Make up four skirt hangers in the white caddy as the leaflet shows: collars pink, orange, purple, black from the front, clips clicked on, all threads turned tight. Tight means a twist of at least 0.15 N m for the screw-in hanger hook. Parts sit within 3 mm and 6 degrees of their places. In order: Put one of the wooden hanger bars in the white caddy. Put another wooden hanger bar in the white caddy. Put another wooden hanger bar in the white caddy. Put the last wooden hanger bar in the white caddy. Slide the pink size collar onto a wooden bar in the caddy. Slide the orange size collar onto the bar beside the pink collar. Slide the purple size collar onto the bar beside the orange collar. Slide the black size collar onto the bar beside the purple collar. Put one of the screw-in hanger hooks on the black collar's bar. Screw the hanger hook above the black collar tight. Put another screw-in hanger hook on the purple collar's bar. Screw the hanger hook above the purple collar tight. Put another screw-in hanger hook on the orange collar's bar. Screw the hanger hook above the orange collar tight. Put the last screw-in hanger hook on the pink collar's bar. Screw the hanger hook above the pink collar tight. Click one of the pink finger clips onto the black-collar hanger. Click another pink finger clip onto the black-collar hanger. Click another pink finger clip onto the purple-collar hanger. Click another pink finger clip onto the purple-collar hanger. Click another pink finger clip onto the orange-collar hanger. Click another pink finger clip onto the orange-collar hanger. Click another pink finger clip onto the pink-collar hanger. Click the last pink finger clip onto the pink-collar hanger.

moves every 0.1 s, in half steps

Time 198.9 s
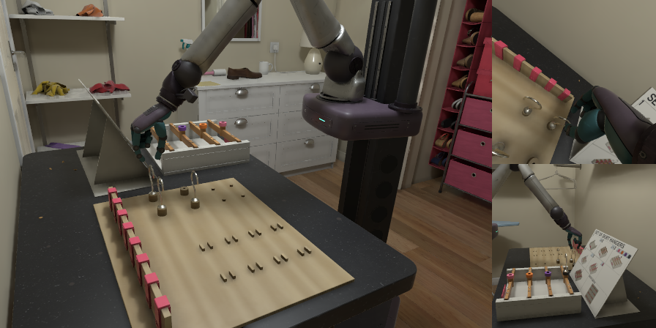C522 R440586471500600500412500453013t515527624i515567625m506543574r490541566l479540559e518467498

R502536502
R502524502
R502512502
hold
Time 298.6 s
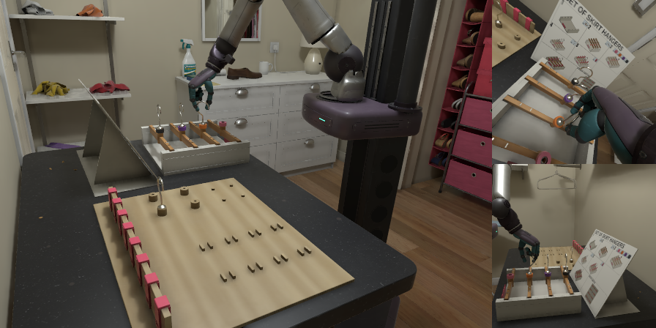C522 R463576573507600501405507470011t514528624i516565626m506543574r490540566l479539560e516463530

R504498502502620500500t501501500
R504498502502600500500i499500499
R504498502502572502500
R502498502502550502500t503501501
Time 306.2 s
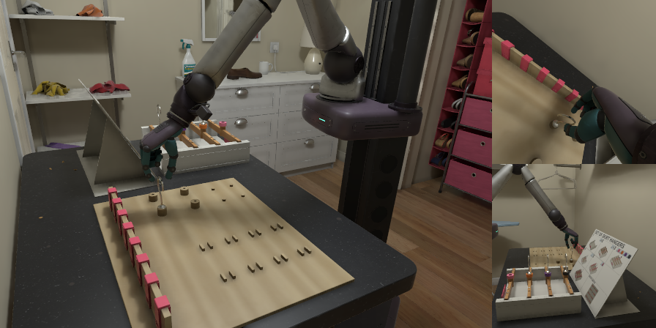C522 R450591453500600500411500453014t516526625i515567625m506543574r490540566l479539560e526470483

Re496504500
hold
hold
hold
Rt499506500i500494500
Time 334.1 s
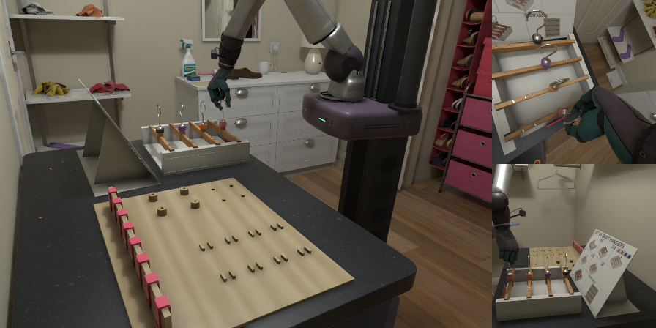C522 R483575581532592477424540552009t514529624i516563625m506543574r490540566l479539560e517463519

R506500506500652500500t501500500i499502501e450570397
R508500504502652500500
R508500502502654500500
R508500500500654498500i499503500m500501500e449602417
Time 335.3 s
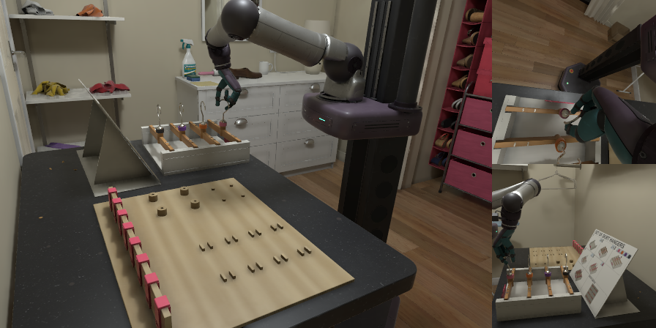C522 R482575582461592503592539494010t515529624i515565625m506543575r490540566l479539560e498500495

R502502498498540500500
R502498500498474500500e504494498
R502486504498414500500
R500472504500376500500e525458481
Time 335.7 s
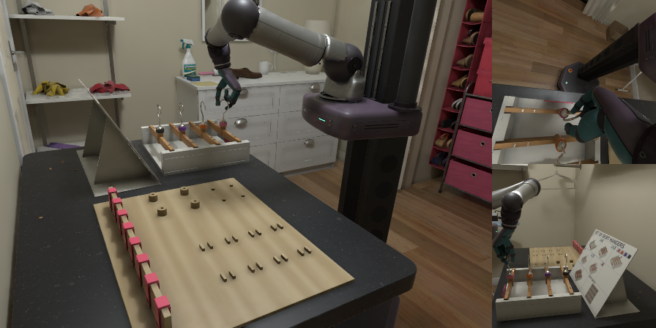C522 R482574582461592497592539507011t516529624i515566626m506543575r490540566l479539560e498500495

R500460506500356502500e533440482
R500454504500348500500t499500500i500499499e541426488
R498454504502348500500i500498499e548414499
R498456504502348500500e555404513
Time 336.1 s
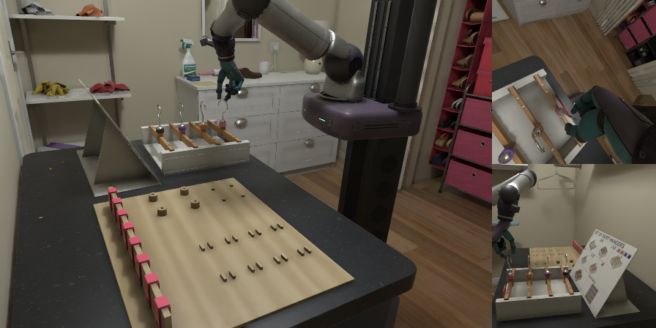C522 R482567581477592467553540575010t515529624i515565625m506543575r490540566l479539560e504488494

R498464502502348500500m500500499e558398529
R498476502502348500500e561396547
R496486500502348502500e562400565
R496494500502348502500e562408581
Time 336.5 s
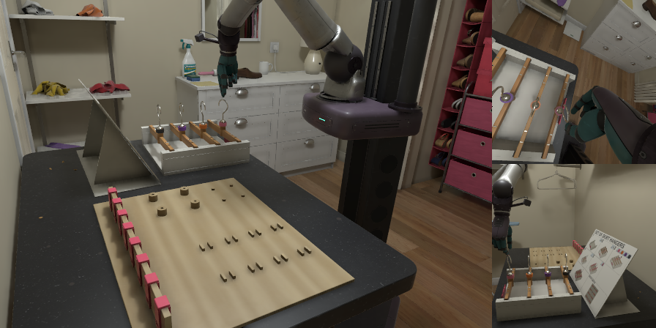C522 R482563581510592461475540588010t515529624i515564625m506543574r490540566l479539560e514470501

R496496498502348502500
R498500498502348502500
R498512496502346502500e543452594
R500526496502350502500e523474589
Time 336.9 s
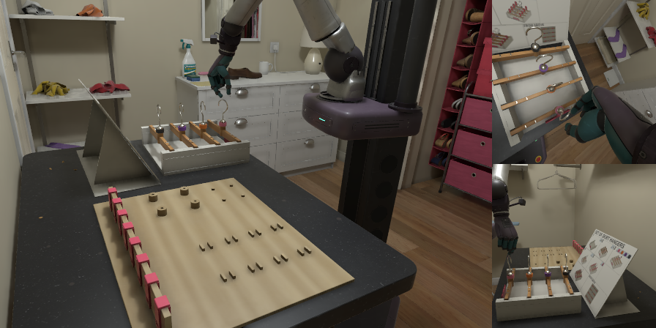C522 R483564582536592484416539536010t515529624i515564625m506543574r490540566l479539560e523458517

R500544496500368502500e502494578
R502554496500394502500e490506567
R506548496498432500500
R506534496500466500500i499505502
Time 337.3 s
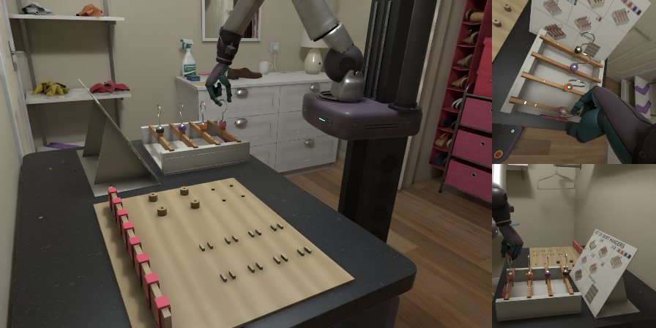C522 R483572582539592506409539484010t515529624i515564625m506543574r490540566l479539560e523458528

Ri500502501
hold
hold
hold
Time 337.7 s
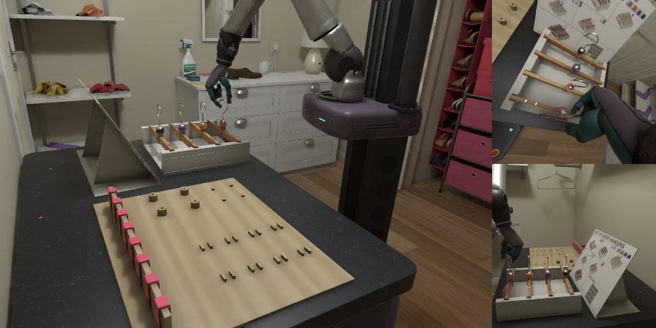C522 R483573582538592508410539482011t515529624i515565626m506543574r490540566l479539560e522458529

R500510502500528500500
R500520504500560500500
R502520504500600500500e474520459
R502510504500628500500e469528436
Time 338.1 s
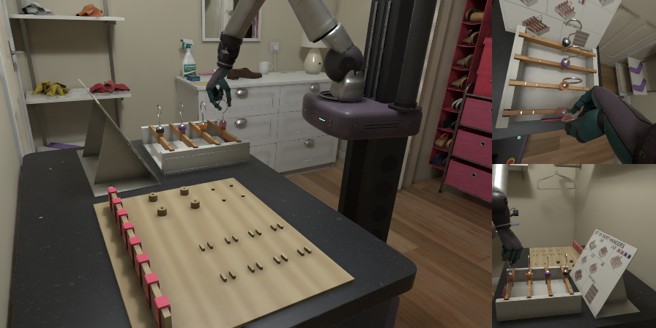C522 R483576582539592493410539516011t515529624i515565626m506543574r490540566l479539560e520460526

R504502504500644500500e463538416
R504500504500650500500
R506500504500652500500t501500500i500500499m500500501e451568399
R506500504500652500500
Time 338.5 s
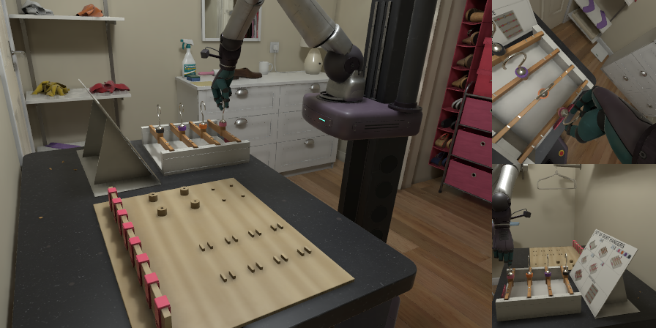C522 R482576581519592465454540580011t514528624i516565625m506543574r490540566l479539560e513467512

R508498504502652500500e447596403
R508498502500652500500t501501500i499500500e451602416
R508498502500652500500
R506500500500652500500
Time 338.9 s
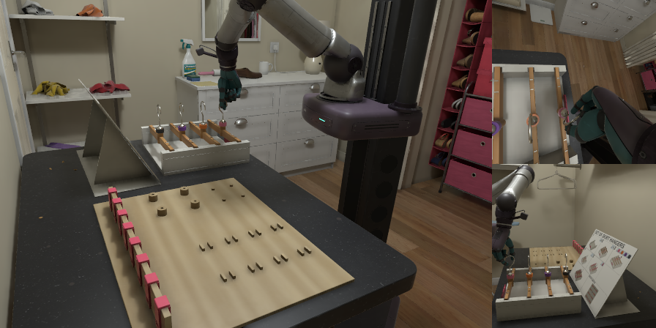C522 R482576581485592463532540586010t515529624i515565625m506543575r490540566l479539560e505483497

R506500500500654498500e463586474
R506500498498654498500
R504500498498654498500m500501500e466566506
R504500498498650500500i499500501
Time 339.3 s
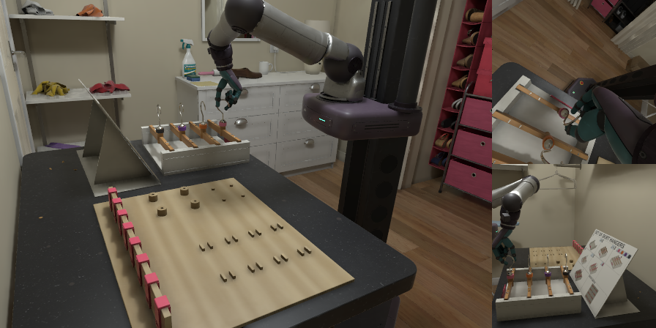C522 R482576582462592488587540529011t514528625i515565625m506544574r490540566l479539560e500496493

R504500498498632500500
R502500498498602500500e483524521
R502500500498538500500t502501500
R502498504498474500500i500499499
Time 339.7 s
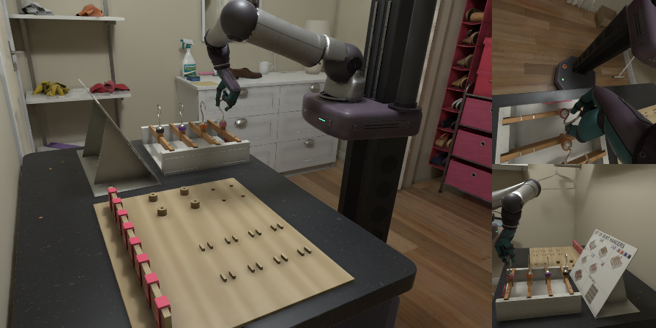C522 R482576582461592508590539484011t515529625i515565626m506544574r490540566l479539560e497501496

R502486506498414500500m500499500e513474489
R500472506500376500500e525456483
R500460506500358500500t499500500e533440484
R498456504500350500500i500501500e542424490
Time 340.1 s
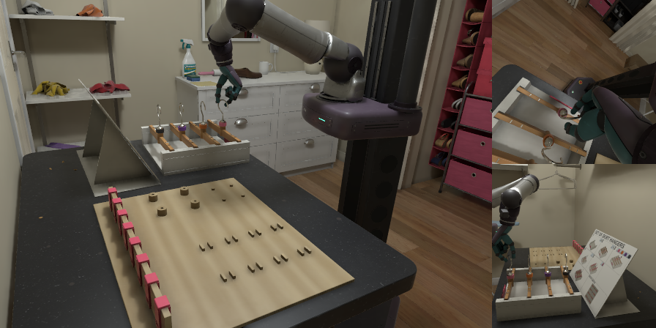C522 R482571582465592481580540545009t516529625i515564625m506543574r490540566l479539560e500494494

R498454504500348500500e548412501
R498456504502348500500e555402515
R498464502502348500500e560398529
R496476500502348500500e563398547
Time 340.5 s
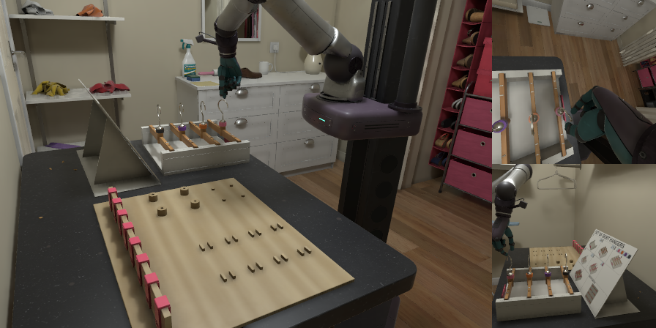C522 R482564581493592461516540590010t515529625i515564625m506543574r490540566l479539560e509479496

R496488500502348500500e564402565
R496494500502348502500e562408581
R498496498502348502500
R498500498502346502500
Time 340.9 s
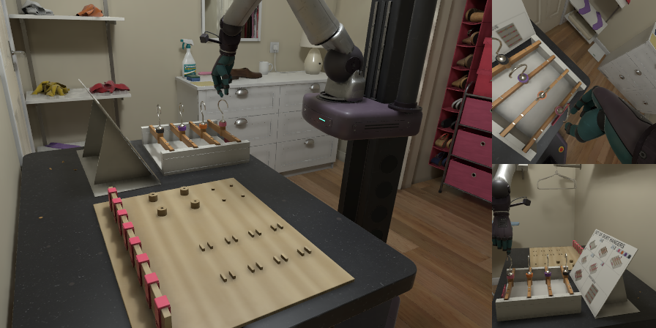C522 R483564581526592470440540569010t515529625i515564625m506543574r490540566l479539560e519463509

R500510496502346502500e543452594
R498526496500350502500e523474589
R500544496500368502500e502494578
R500556496500398502500e487508565
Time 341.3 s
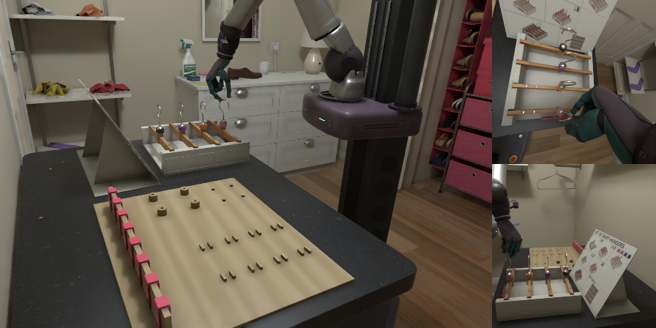C522 R483569582539592499408539502010t515529625i515564625m506543574r490540566l479539560e524457524

R502556500500462502500
R502544502500526502500
R504528504500586500500
R504512504500624500500e469526438
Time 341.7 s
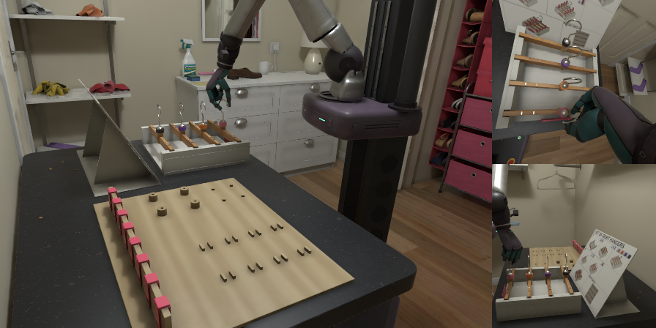C522 R483576582539592493409539516009t515529625i516563625m506543574r490540566l479539560e520460527

R506504506500644500500e463536416
R506500506500650500500
R506500504500652500500i499503501e450568397
R506500502500654500500t501500500
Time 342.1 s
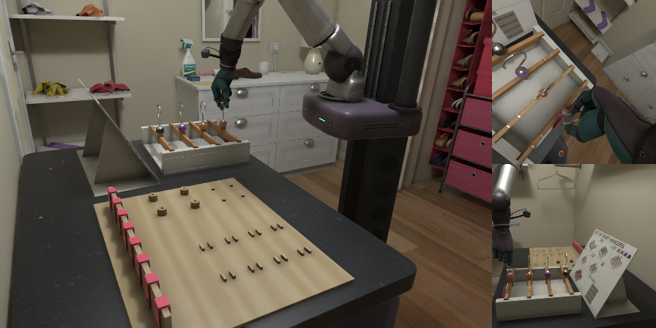C522 R482576582519592465453540579009t515529625i515563625m506543574r490540566l479539560e514467513

R506500502502654498500
R508500502502654498500i499504501e449604413
R508500500500654498500e452604430
R508500500500654500500e457600450
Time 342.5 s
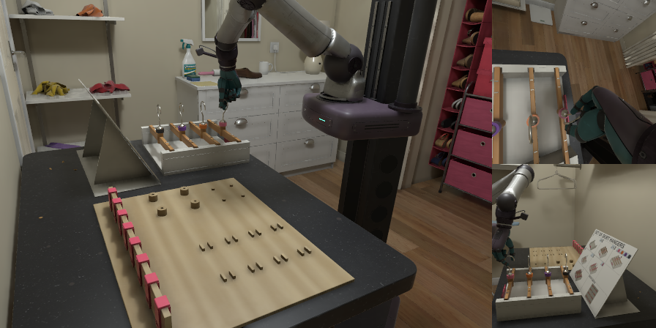C522 R482576581485592463533540586010t515529625i515564625m506543574r490540566l479539560e506482498

R508500498500654498500m499501500e462588470
R506502498498652498500i499504500e465576488
R506502496498652498500t501499499
R504502496498650500500m500500501e471554516
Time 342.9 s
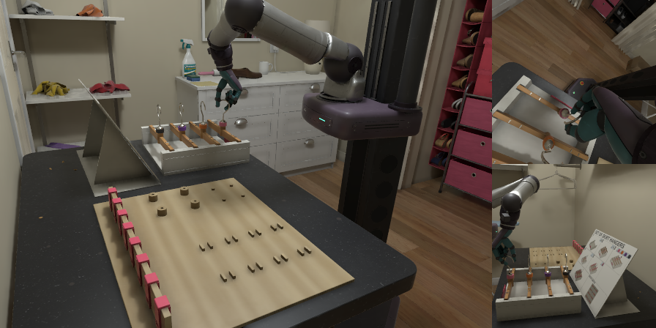C522 R482576582462592488587540529011t515529624i515565625m506544574r490540566l479539560e500496494

R504500496498634498500i499504501
R502500496498604498500t501500500
R502500498498540500500
R502500500498474500500m500499501e504494496
